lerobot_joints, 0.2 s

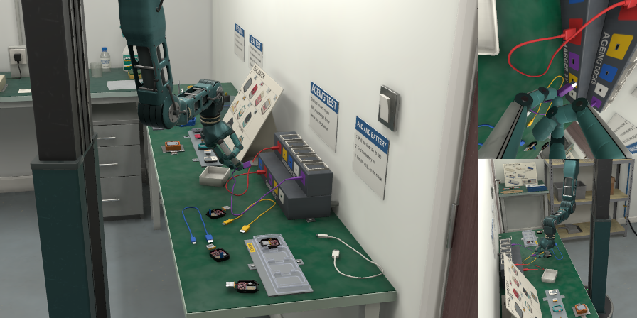R joints -64 5 90 1 -87 92, 318 279 100, 60 -20 -77, 65 -44 62, 8, tips 0 -10 152, -18 -11 99, -5 3 147. Torso joints 836. Base. Camera 294 -1477 775, 1 94 -35, 100 -1 1
{"j1.pos": -63.7, "j2.pos": 5.1, "j3.pos": 90.2, "j4.pos": 1.2, "j5.pos": -87.4, "j6.pos": 91.9, "grip.pos": 5, "thumb_x.pos": 0.0, "thumb_y.pos": -9.7, "thumb_z.pos": 152.2, "index_x.pos": -18.5, "index_y.pos": -10.7, "index_z.pos": 98.6, "middle_x.pos": -4.8, "middle_y.pos": 2.8, "middle_z.pos": 147.2, "t1.pos": 835.6, "forward.pos": 0.0, "left.pos": 0.0, "turn_left.pos": 0.0}

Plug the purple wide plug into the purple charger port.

{"j1.pos": -65.6, "j2.pos": 2.0, "j3.pos": 96.2, "j4.pos": 1.0, "j5.pos": -92.5, "j6.pos": 84.8, "grip.pos": 8, "thumb_x.pos": 0.0, "thumb_y.pos": 12.4, "thumb_z.pos": 138.1, "index_x.pos": -18.6, "index_y.pos": -10.8, "index_z.pos": 99.2, "middle_x.pos": 8.0, "middle_y.pos": -4.4, "middle_z.pos": 137.9, "t1.pos": 835.6, "forward.pos": 0.1, "left.pos": 0.0, "turn_left.pos": 0.0}
